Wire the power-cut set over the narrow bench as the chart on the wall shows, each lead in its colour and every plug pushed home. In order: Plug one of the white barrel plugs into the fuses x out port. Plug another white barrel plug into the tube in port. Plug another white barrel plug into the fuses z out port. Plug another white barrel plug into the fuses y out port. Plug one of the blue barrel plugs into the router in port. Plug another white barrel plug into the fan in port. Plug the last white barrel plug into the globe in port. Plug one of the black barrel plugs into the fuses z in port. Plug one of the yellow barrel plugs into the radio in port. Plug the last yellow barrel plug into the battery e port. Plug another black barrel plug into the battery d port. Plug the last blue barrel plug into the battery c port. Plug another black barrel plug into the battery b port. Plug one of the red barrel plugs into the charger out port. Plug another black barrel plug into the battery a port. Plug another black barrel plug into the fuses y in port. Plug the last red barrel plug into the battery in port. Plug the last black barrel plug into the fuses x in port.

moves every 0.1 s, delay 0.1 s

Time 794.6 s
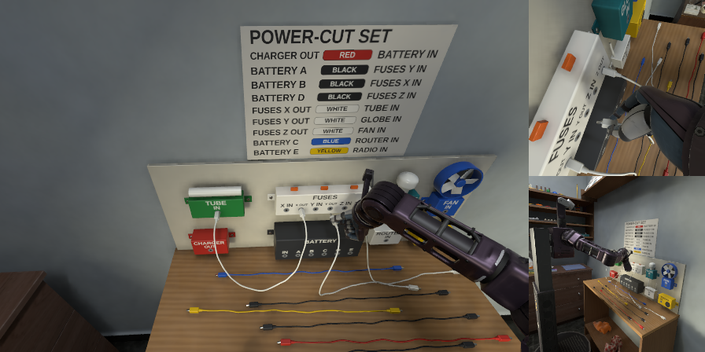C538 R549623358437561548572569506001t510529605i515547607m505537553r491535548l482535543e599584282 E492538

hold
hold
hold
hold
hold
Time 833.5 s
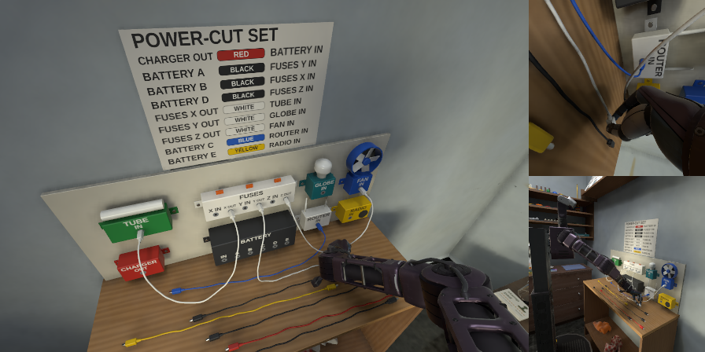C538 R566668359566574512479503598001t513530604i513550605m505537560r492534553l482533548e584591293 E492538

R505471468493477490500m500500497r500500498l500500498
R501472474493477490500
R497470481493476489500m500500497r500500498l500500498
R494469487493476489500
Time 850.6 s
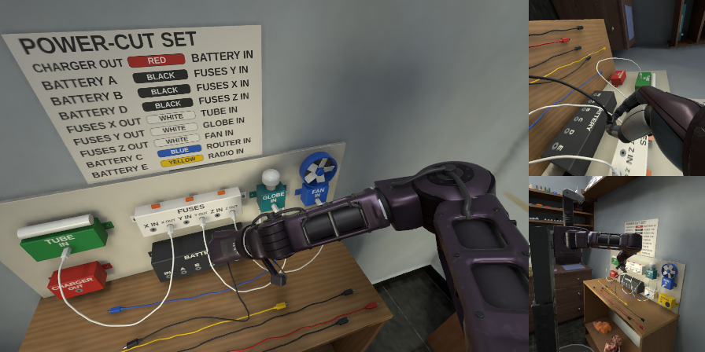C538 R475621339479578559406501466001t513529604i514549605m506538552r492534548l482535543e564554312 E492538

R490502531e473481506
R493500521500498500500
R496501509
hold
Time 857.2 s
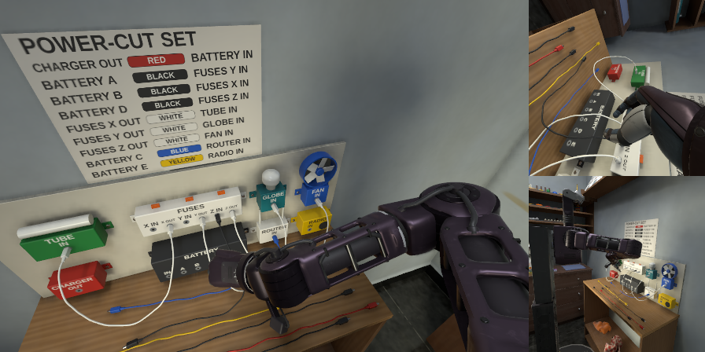C538 R484617315494577564400499492012t513522605i512557605m505537562r492534555l482533550e571566309 E492538

hold
hold
hold
hold
hold
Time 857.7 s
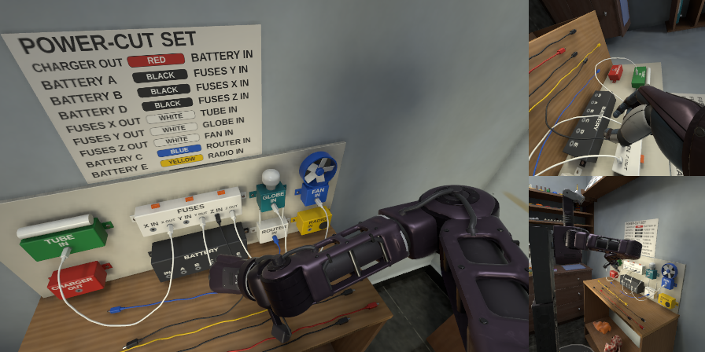C538 R484618315494577564400499492012t513522605i512557605m505537562r492534555l482533550e571566309 E492538

B500504503
B499515513
B497530526
R494500498 B496544539
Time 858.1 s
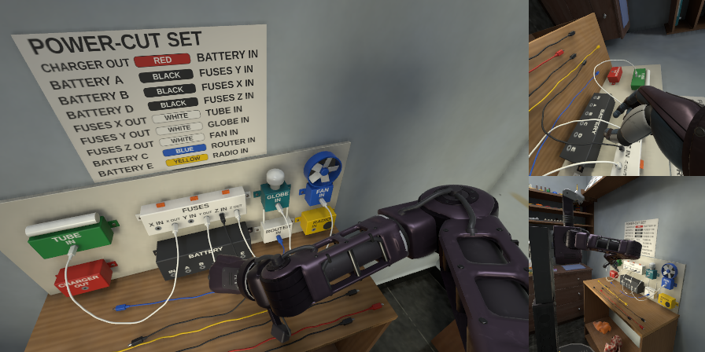C538 R482618315494577563400499492012t513522605i512557605m505537562r492534555l482533550e572566308 E492538

B495554548
B494558551
B493558551
B494552546
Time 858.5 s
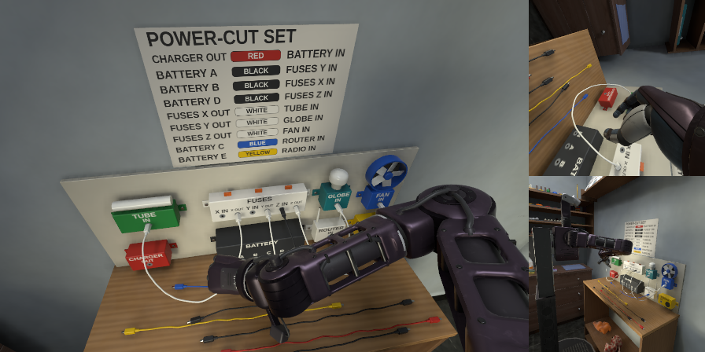C538 R484618315495577563400500492012t513522605i512557605m505537562r492534555l482533550e572566309 E492538

B496542538
B498528525
B499513511
hold
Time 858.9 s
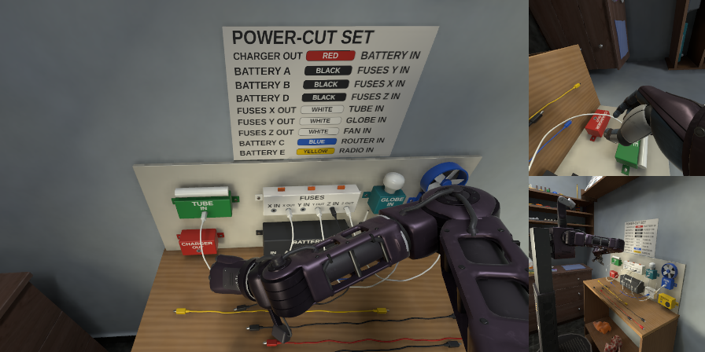C538 R485618315495577564400500492012t513522605i512557605m505537562r492534555l482533550e573566309 E492538

hold
hold
hold
hold
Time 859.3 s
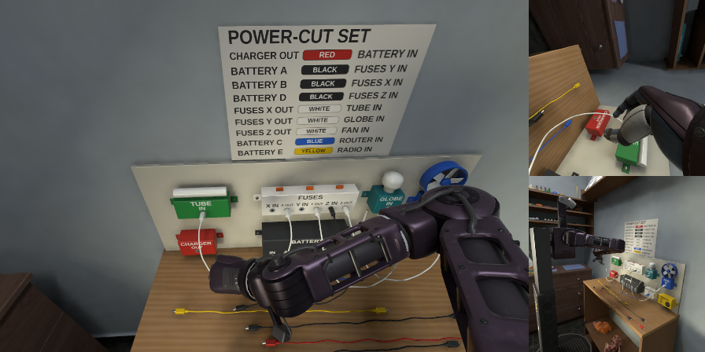C538 R484618315494577564400499492012t513522605i512557605m505537562r492534555l482533550e571566309 E492538

hold
hold
hold
hold
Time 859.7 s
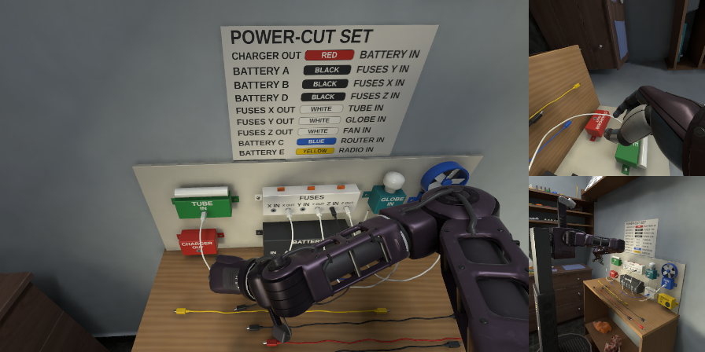C538 R484618315494577563400499492012t513522605i512557605m505537562r492534555l482533550e571566309 E492538

hold
E498501
E481508
E452521
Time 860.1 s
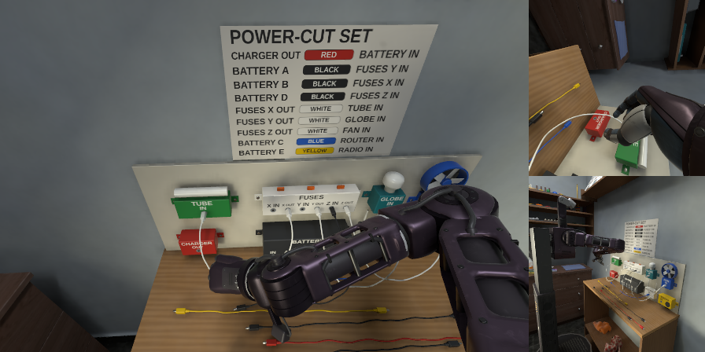C539 R481617315492577563401499489012t513522605i512557605m505537562r492534555l482533550e568566311 E490538

E420535
E401543
E404542
E429531
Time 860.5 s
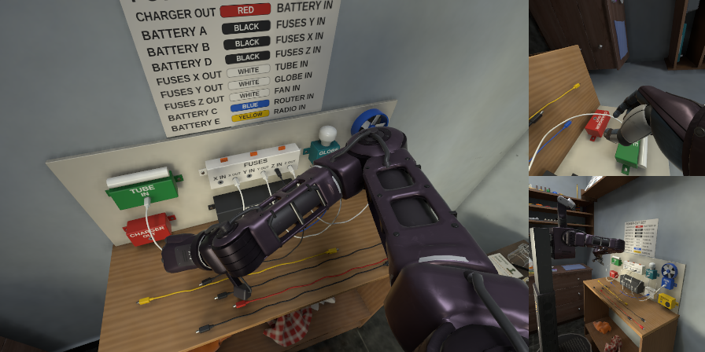C547 R453614304472577557410499456012t513522605i512557605m505537562r492534555l482533550e537563330 E471547

hold
hold
hold
hold
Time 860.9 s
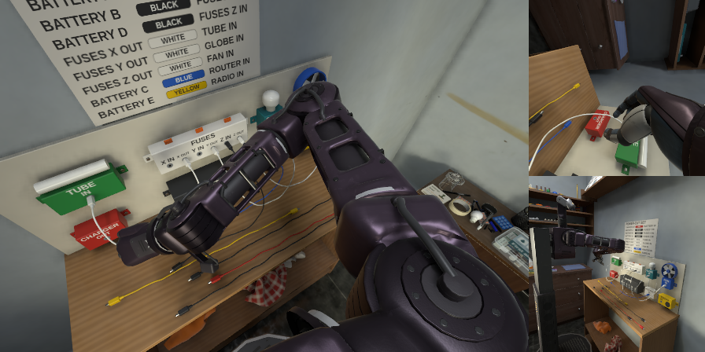C551 R443613297464577553417499444012t513522605i512557605m505537562r492534555l482533550e522561334 E463550

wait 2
R502500500
R511504506500501500500
R522508514500504500500
R535512522500510500500
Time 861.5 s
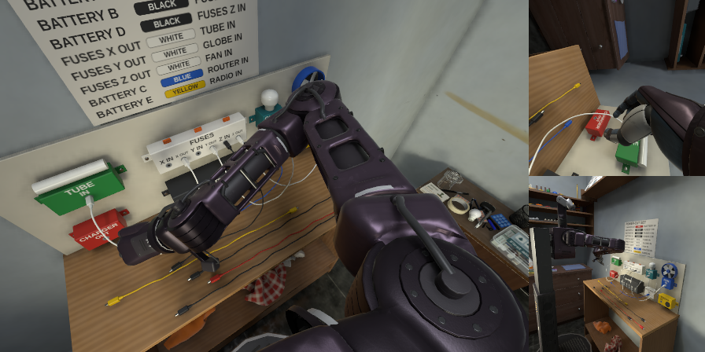C551 R447614299465577553416499446012t513522605i512557605m505537562r492534555l482533550e528562334 E463550

R544514527500515500500
R549517530500520500500e551510492
R550518532501524499500
R549518532501527499500
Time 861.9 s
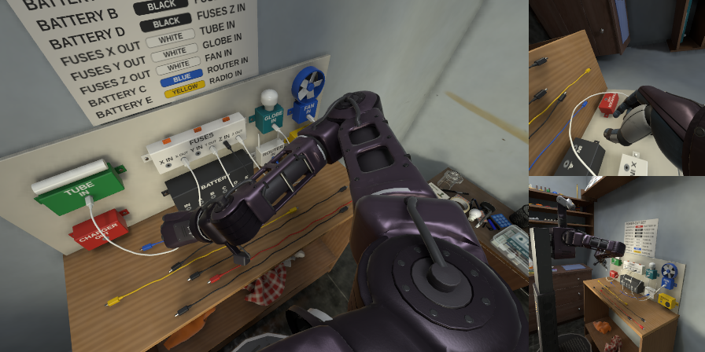C551 R463619310477577559406499465012t513522605i512557605m505537562r492534555l482533550e547566332 E463550

R548517532501529499500
R546517531500530500500
R545516531500530500500e525501489
R545516531501530499500
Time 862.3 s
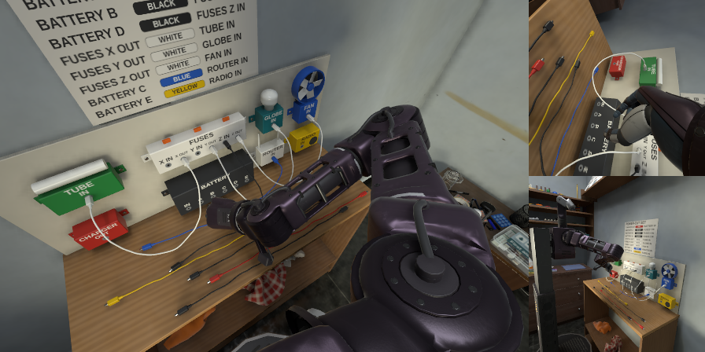C551 R485627326505577563400499509012t513522605i512557605m505537562r492534555l482533550e561569327 E463550

R544516531501530499500
R544517531500530499500
R544517531500530499500
R546517533501529499500
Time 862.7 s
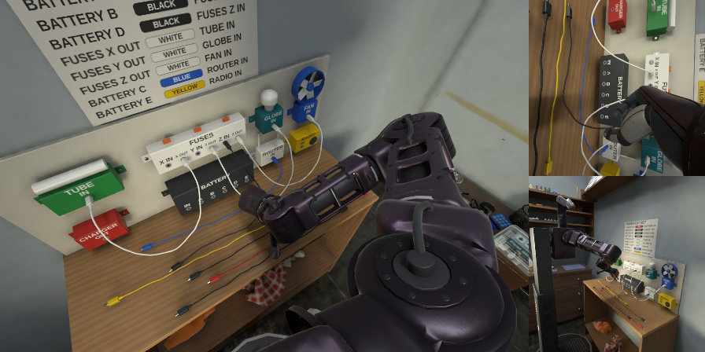C551 R504634339531577555413500549012t513522605i512557605m505537562r492534555l482533550e568569324 E463550

R546520535501529500500
R539530531500527500500
R529541524500524500500e486512505
R515544514500518499500e468509515
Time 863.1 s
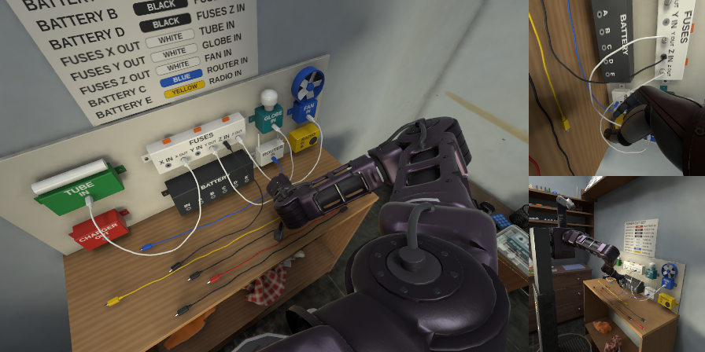C551 R519644351548577542434500575012t513522605i512557605m505537562r492534555l482533550e568572323 E463550

R505541507501513499500e460507518
R500535503501508499500e466510512
R499530500500504500500e478514504
R500519499500502500500
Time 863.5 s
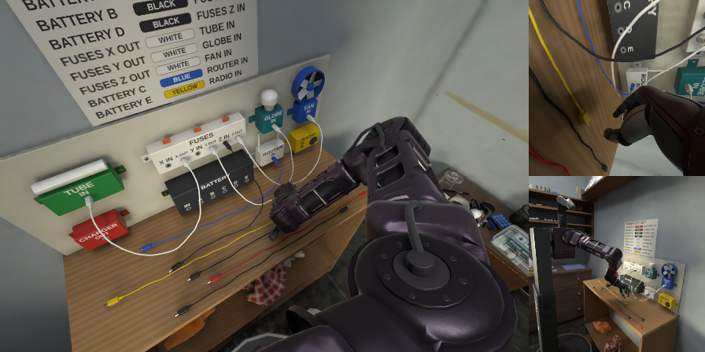C551 R523661353555576534448500585012t513522605i512557605m505537562r492534555l482533550e556576327 E463550

R500508498
R499501499500500500500
hold
hold
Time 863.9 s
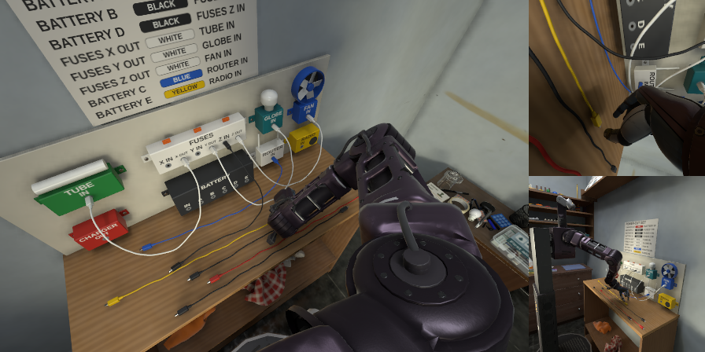C551 R523664353555576533449500586012t513522605i512557605m505537562r492534555l482533550e554578327 E463550

hold
hold
hold
R499499500
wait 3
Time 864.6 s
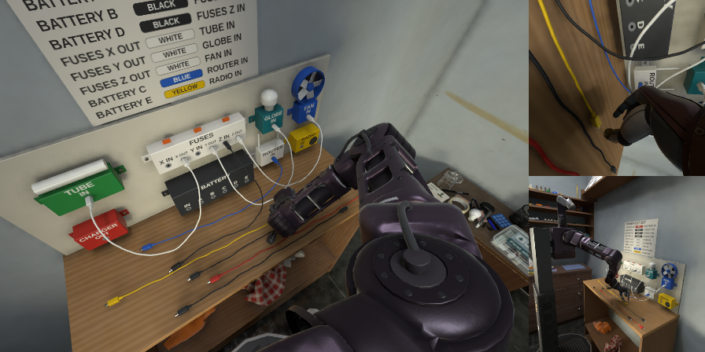C551 R522663354555576533448500586012t513522605i512557605m505537562r492534555l482533550e554578327 E463550

R500509499
R499518498500499500500
R499519498
R499512499t500505500i500496500
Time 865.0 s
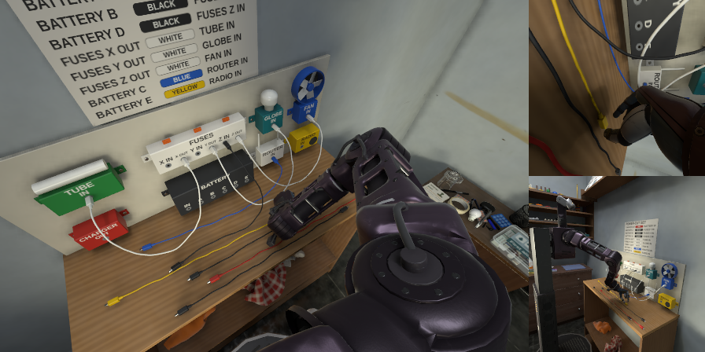C551 R522670353555576534448500585012t513522605i512557605m505537562r492534555l482533550e552581326 E463550

R499507499
R499504499t500505500i501495500
R500502499t500505500i501495500
Rt500504500i501495500
